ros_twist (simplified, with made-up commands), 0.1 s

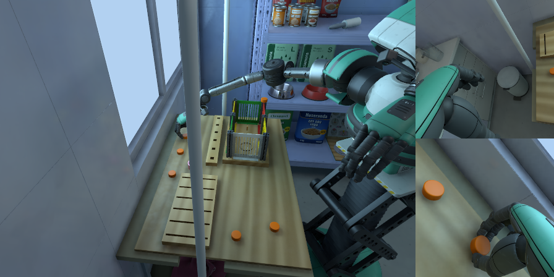R 593 -541 30, 0 0 -100, 100 -7 0, 24, tips 16 27 124, 24 66 125, 6 66 126, -10 40 63, -21 39 56. L 349 199 418, 0 0 -100, -98 -18 0, 96, tips 15 12 123, 21 -106 124, 4 -106 125, -13 -107 122, -28 -104 102. Base. Camera 757 485 754, -21 -78 -59, -96 27 -1

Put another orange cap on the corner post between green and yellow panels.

right_twist: {linear: {x: -0.104, y: -0.019, z: 0.134}, angular: {x: 0.00, y: 0.01, z: 0.18}}
right_gripper: {position: 0.009}
right_thumb: {thumb_x: 0.000, thumb_y: 0.000, thumb_z: 0.000}
right_index: {index_x: 0.000, index_y: 0.000, index_z: 0.000}
right_middle: {middle_x: 0.000, middle_y: 0.000, middle_z: 0.000}
right_ring: {ring_x: 0.000, ring_y: -0.001, ring_z: -0.015}
right_little: {little_x: 0.000, little_y: 0.000, little_z: 0.000}
left_twist: {linear: {x: 0.000, y: 0.000, z: 0.000}, angular: {x: 0.00, y: 0.00, z: 0.00}}
left_gripper: {position: 0.096}
left_thumb: {thumb_x: 0.000, thumb_y: 0.000, thumb_z: 0.000}
left_index: {index_x: 0.000, index_y: 0.000, index_z: 0.000}
left_middle: {middle_x: 0.000, middle_y: 0.000, middle_z: 0.000}
left_ring: {ring_x: 0.000, ring_y: 0.000, ring_z: 0.000}
left_little: {little_x: 0.000, little_y: 0.000, little_z: 0.000}
cmd_vel: {linear: {x: 0.000, y: 0.000}, angular: {z: 0.00}}
